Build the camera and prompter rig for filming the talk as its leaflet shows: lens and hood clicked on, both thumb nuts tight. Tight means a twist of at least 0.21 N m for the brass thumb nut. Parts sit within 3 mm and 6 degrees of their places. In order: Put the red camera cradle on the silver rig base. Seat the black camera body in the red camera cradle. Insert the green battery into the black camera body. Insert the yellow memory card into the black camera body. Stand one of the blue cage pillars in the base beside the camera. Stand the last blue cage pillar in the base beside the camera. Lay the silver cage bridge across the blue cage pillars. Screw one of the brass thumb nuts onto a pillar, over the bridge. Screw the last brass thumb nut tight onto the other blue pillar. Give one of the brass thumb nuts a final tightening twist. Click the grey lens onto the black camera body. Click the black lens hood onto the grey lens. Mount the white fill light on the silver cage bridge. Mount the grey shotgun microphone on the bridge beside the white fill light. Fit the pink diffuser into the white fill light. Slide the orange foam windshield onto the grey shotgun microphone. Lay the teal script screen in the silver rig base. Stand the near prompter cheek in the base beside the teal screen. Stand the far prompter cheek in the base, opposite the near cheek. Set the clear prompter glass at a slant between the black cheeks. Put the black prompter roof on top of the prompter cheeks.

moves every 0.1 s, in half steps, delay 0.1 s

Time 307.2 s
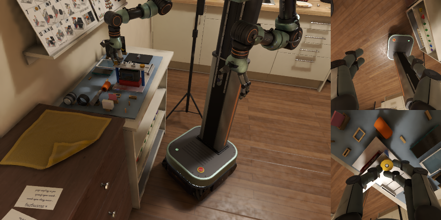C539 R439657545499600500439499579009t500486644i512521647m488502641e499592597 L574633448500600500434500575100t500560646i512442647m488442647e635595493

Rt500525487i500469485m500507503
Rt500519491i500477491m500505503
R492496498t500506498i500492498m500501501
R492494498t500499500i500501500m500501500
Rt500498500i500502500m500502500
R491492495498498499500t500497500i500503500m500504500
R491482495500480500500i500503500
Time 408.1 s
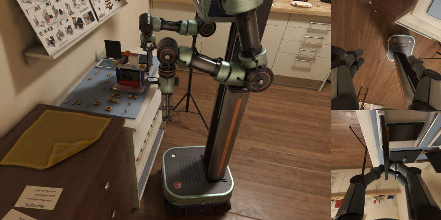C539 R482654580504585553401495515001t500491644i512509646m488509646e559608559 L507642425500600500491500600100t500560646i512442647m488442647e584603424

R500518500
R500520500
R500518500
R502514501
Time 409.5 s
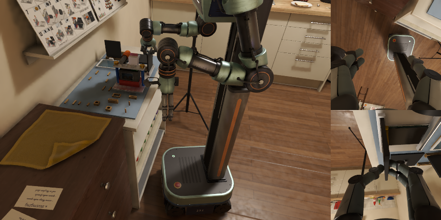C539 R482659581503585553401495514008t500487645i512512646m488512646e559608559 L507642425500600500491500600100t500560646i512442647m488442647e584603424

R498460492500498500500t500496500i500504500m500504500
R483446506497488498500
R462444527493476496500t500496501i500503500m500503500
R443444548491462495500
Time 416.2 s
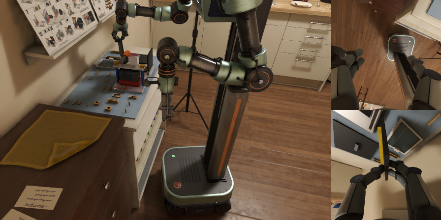C539 R435649601483589542407499464001t500491644i512510646m488510646e524601583 L507642425500600500491500600100t500560646i512442647m488442647e584603424

R541512436515566506500
R533514450511546504500
R523510467508528502500
R512504486
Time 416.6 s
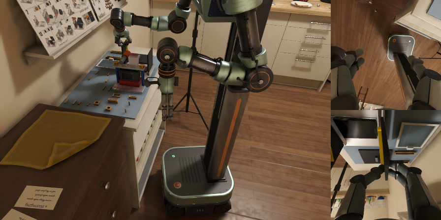C539 R443651589502585553401496511001t500491644i512510646m488510646e521606564 L507642425500600500491500600100t500560646i512442647m488442647e584603425

hold
R503498499500500500500
hold
hold
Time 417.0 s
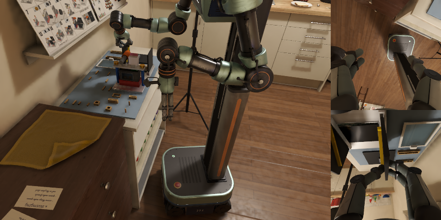C539 R445652587505584554401496516001t500491644i512510646m488510646e521607561 L507642425500600500491500600100t500560646i512442647m488442647e584603424

Rt500530481i500473485
hold
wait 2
R502498501
R502500501
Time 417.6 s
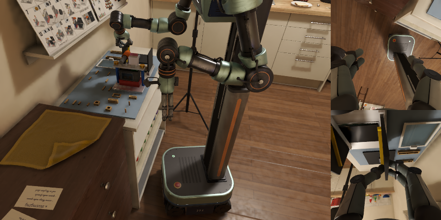C539 R445652587505584554401496516001t500491644i512509646m488510646e521607561 L507642425500600500491500600100t500560646i512442647m488442647e584603424

hold
R500498500
hold
hold
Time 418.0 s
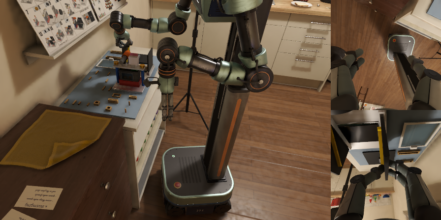C539 R444652587505584554401496516001t500491644i512510646m488510646e521607561 L507642425500600500491500600100t500560646i512442647m488442647e584603424

R506506501498500503500
R506514501495500504500
R506520501
R504524500
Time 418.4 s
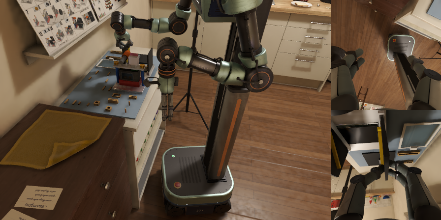C539 R445654587504585553401494516001t500491644i512509646m488510646e522607562 L507642425500600500491500600100t500560646i512442647m488442647e584603424

R503524499
R501518498
R501508498
R503502499
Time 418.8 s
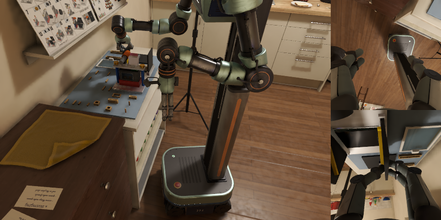C539 R445659587504585553401494516001t500491644i512509646m488510646e522607562 L507642425500600500491500600100t500560646i512442647m488442647e584603424

hold
hold
hold
R502500501t500516492i500486494m500486494
Rt500499500i500499500m500499500
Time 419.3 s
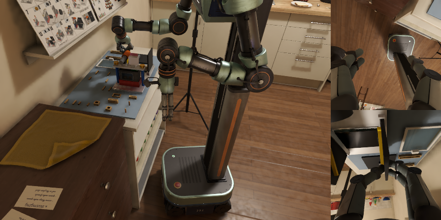C539 R445659587503585553401494516002t500491645i512510646m488510646e522607562 L507642425500600500491500600100t500560646i512442647m488442647e584603424

Rt500499500i500501500m500501500
Rt500498500i500503500m500503500
Rt500497500i500504500m500504500
R502496501
R502478497
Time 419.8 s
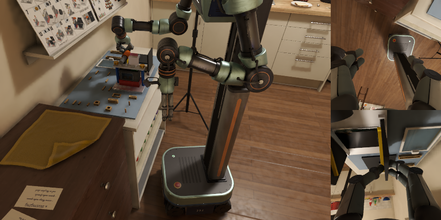C539 R445659587504585553401494516008t500488645i512513646m488513646e522607562 L507642425500600500491500600100t500560646i512442647m488442647e584603424

R500460491499500502500t500496500i500503500m500503500
R492446493496510511500t500494500i500505500m500505500
R480442503492522526500t500494500i500505500m500505500
R458456527486538541500
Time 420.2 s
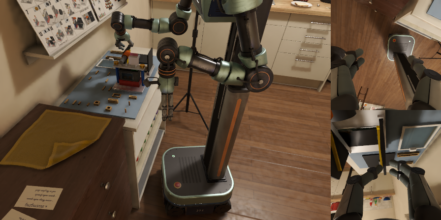C539 R444652586502586551402491519016t500483645i512516647m488516646e522607562 L507642425500600500491500600100t500560646i512442647m488442647e584603424

R440480549480552551500
R437508559472560558500
R448532556468562558500
R459550553461566556500
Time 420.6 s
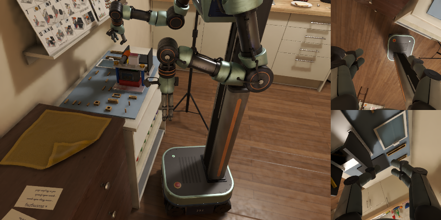C539 R431649595485591539428463558023t500479645i512520647m488520647e519602579 L507642425500600500491500600100t500560646i512442647m488442647e584603424

R466560548458568554500
R471568543454566550500
R472572542452564544500
R475576541453558538500
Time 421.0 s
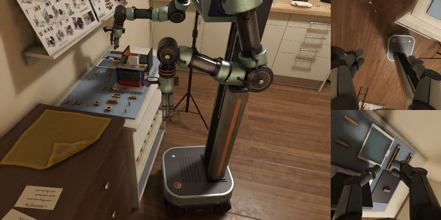C539 R423660604468592524474467591023t500479645i512520647m488520647e521599587 L507641425500600500491500600100t500560646i512442647m488442647e584603424

R476574539455552532500
R483556530467536523500
R491538520480522514500
R497516505492510507500
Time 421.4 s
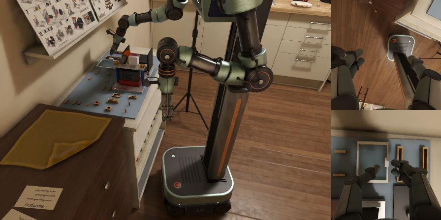C539 R417675612454588510515496599023t500479645i512520647m488520647e517596589 L507642425500600500491500600100t500560646i512442647m488442647e584603424

R502504501
hold
R503498499
hold
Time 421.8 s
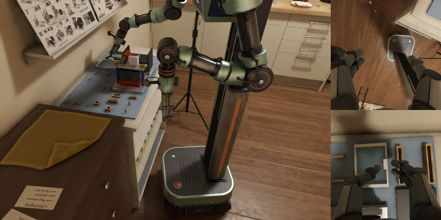C539 R417678613452587509519500598023t500479645i512520647m488520647e516596589 L507641425500600500491500600100t500560646i512442647m488442647e584603424

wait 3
R502498497
hold
hold
R501496498
hold
R501500498
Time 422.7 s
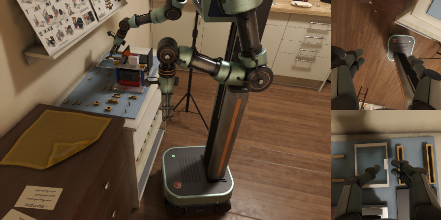C539 R417678613452587509519500598023t500479645i512520647m488520647e516596589 L507642425500600500491500600100t500560646i512442647m488442647e584603424

R498512499
R493522501502498501500
R493528501
R494530499t500503500i500496500m500496500
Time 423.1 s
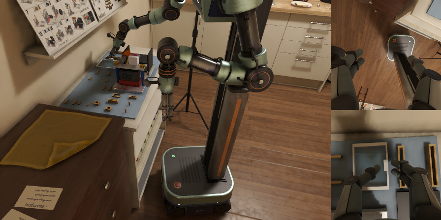C539 R415681613452587509518500598023t500479645i512520647m488520647e513596587 L507641425500600500491500600100t500560646i512442647m488442647e584603424

R496526500t500504500i500495500m500495500
R496520500t500504500i500495500m500495500
R498510499t500504500i500495500m500495500
Rt500504500i500495500m500495500
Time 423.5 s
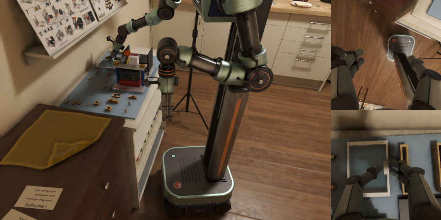C539 R414687613452587509518500598015t500483645i512515647m488515647e506594584 L507642425500600500491500600100t500560646i512442647m488442647e584603424

Rt500504500i500495500m500495500
Rt500504501i500494500m500495500
Rt500506498i500495498m500495498
R503496499t500519491i500485493m500485493
R503484499t500530481i500476487m500477487
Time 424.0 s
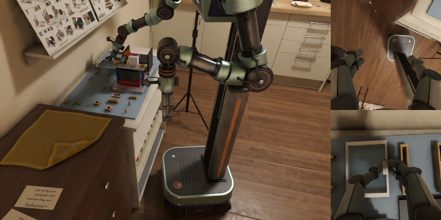C539 R414687613452587509518500598008t500486646i512511647m488511647e505594583 L507642425500600500491500600100t500560646i512442647m488442647e584603424

R502472501t500532479i500474485m500475486
R502468501t500532479i500473486m500473486
R501470498
hold
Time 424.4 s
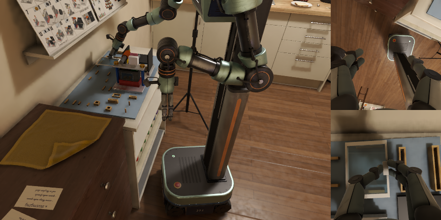C539 R414682613452587509518499598005t500488645i512510646m488511646e509595585 L507641425500600500491500600100t500560646i512442647m488442647e584603424

hold
hold
R501496498
hold
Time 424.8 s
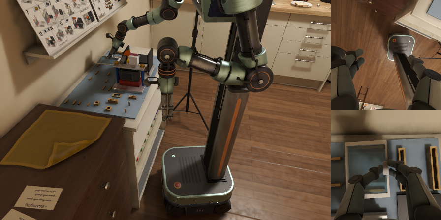C539 R414681613452587509518499598005t500488645i512511646m488511646e510595586 L507642425500600500491500600100t500560646i512442647m488442647e584603424

R505494503
R514486515503500499500
R525474530507500499500
R538458547516500500500
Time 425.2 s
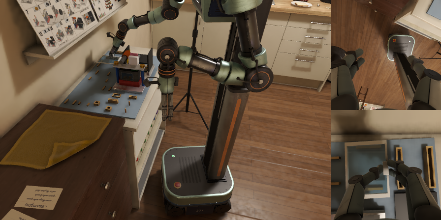C539 R416680615452587511518498598005t500488645i512511646m488511646e512595587 L507642425500600500491500600100t500560646i512442647m488442647e584603424

R550442558523500499500
R557428557529500498500
R557418550533500498500
R554410530534500496500
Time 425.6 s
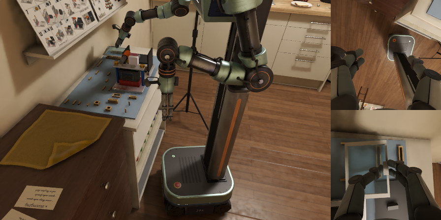C539 R427665629453584529518477596005t500488645i512511647m488511646e530592600 L507641425500600500491500600100t500560646i512442647m488442647e584603424

R553404512537502496500
R549404491537502496500
R548406472536502493500
R550412452534502492500
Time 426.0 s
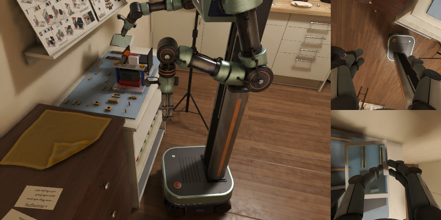C539 R437647629456576549517454587005t500488645i512511647m488511646e539587608 L507641425500600500491500600100t500560646i512442647m488442647e584603424

R552424435533502491500
R556444421530504492500
R560460410527504492500
R561478404520504493500
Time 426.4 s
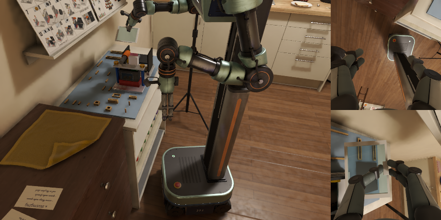C539 R448632616461565565516435574005t500488645i512511647m488511646e546591603 L507641425500600500491500600100t500560646i512442647m488442647e584603424

R562492402512502495500
R560504405
R554512416
R537512438
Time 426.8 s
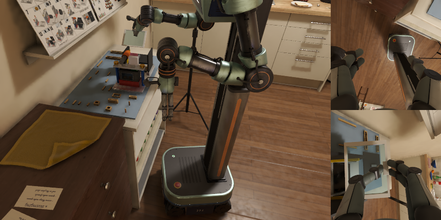C539 R461631596463561570515429569005t500488644i512511647m488511646e558605574 L507642425500600500491500600100t500560646i512442647m488442647e584603425

R525510459
R511504481
hold
R499500502500500500500
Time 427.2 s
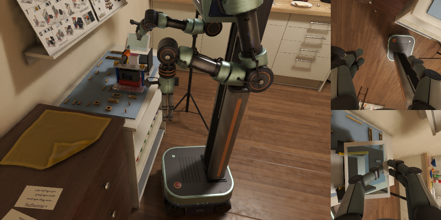C539 R466633588463560571515429569005t500488644i512511647m488511646e565606556 L507642425500600500491500600100t500560646i512442647m488442647e584603424

hold
hold
hold
R501508498503502499500
R501520498505502498500
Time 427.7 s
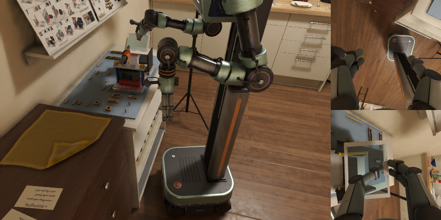C539 R465633589463560571515428568005t500488644i512511647m488511646e565606555 L507642425500600500491500600100t500560646i512442647m488442647e584603424

R501524498504502500500
R503526499
R503540499
R502556501
